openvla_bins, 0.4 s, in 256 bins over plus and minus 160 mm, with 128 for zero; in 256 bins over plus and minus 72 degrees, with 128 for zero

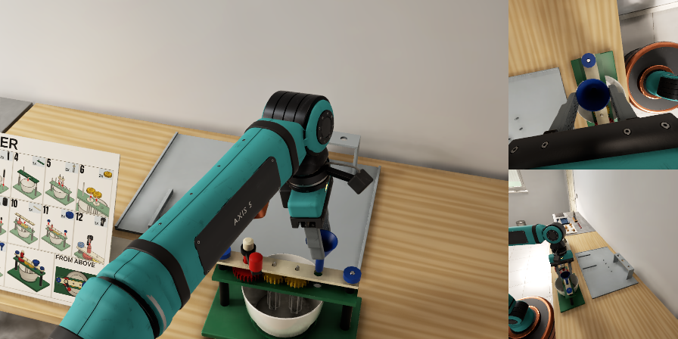R 106 112 1015, 20 79 57, -24 61 -76, 50. Base. Camera 1801, 0 -78 -62

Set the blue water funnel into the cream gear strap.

128 132 131 128 128 128 111 128 128 128
